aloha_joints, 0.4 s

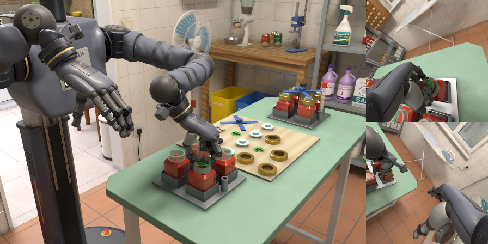R joints 78 59 -48 120 -103 91 -145, 490 -225 287, 1 0 -100, 94 34 0, 96, tips 15 -12 123, 21 106 124, 4 106 125, -13 107 122, -28 104 102. L joints 78 17 -84 96 42 -101 98, 570 33 104, 1 0 -100, -91 -42 -1, 3, tips 18 -33 106, 19 -57 108, 6 -45 63, -10 -43 56, -22 -42 51. Torso joints 689. Base. Camera 990 -634 557, -54 74 -39, 81 59 -1
[1.356, 0.293, -1.464, 1.673, 0.725, -1.760, 1.717, 0.03, 0.018, -0.033, 0.106, 0.019, -0.057, 0.108, 0.006, -0.045, 0.063, -0.010, -0.043, 0.056, -0.022, -0.042, 0.051, 1.355, 1.027, -0.841, 2.096, -1.801, 1.581, -2.526, 1.00, 0.015, -0.012, 0.123, 0.021, 0.106, 0.124, 0.004, 0.106, 0.125, -0.013, 0.107, 0.122, -0.028, 0.104, 0.102, 0.689, 0.000, 0.000, 0.000]

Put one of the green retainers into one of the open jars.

[1.344, 0.295, -1.471, 1.673, 0.714, -1.752, 1.722, 0.00, 0.018, -0.039, 0.104, 0.020, -0.051, 0.105, 0.006, -0.045, 0.063, -0.010, -0.043, 0.056, -0.021, -0.041, 0.051, 1.356, 1.027, -0.841, 2.096, -1.801, 1.581, -2.526, 1.00, 0.015, -0.012, 0.123, 0.021, 0.106, 0.124, 0.004, 0.106, 0.125, -0.013, 0.107, 0.122, -0.028, 0.104, 0.102, 0.689, 0.000, 0.000, 0.001]
